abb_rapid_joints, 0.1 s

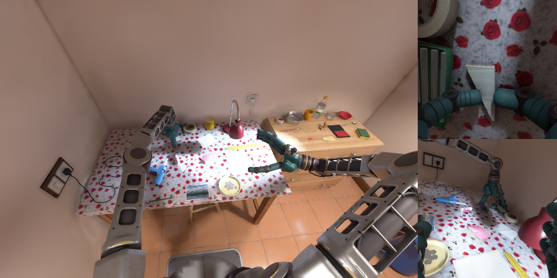R joints 60 45 18 97 55 75 -74, 654 -358 973, 47 88 -7, 86 -43 29, 202, tips 0 -119 232, 37 116 235, 0 116 235, -37 116 235. L joints 11 86 50 29 103 -68 -155, 1019 171 747, 22 1 -98, -97 -14 -22, 18, tips 0 24 207, 37 -138 225, 0 -21 208, -37 -138 225. Torso joints 26. Camera 58 -12 1730, 69 -7 -72, -11 -99 0
T_ROB_R: MoveAbsJ [60.0,44.9,17.9,97.2,54.6,75.3,-74.2], vmax, fine, tool0;
T_ROB_R: g_MoveTo 201.7;
T_ROB_R: Set_thumb [0.0,-119.0,232.1];
T_ROB_R: Set_index [36.8,116.4,234.7];
T_ROB_R: Set_middle [0.0,116.4,234.7];
T_ROB_R: Set_ring [-36.8,116.4,234.7];
T_ROB_L: MoveAbsJ [10.5,86.3,50.1,28.6,103.5,-68.3,-154.6], vmax, fine, tool0;
T_ROB_L: g_MoveTo 17.5;
T_ROB_L: Set_thumb [0.0,24.5,207.0];
T_ROB_L: Set_index [36.8,-138.2,225.4];
T_ROB_L: Set_middle [0.0,-21.3,208.3];
T_ROB_L: Set_ring [-36.8,-138.1,225.2];
Set_torso [26.0];

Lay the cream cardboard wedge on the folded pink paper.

T_ROB_L: MoveAbsJ [12.0,84.7,49.7,33.3,103.1,-67.7,-151.9], vmax, fine, tool0;
T_ROB_L: g_MoveTo 16.2;
T_ROB_L: Set_thumb [0.0,24.1,206.9];
T_ROB_L: Set_index [36.9,-138.3,225.3];
T_ROB_L: Set_middle [0.0,-21.0,209.0];
T_ROB_L: Set_ring [-36.9,-138.2,225.1];
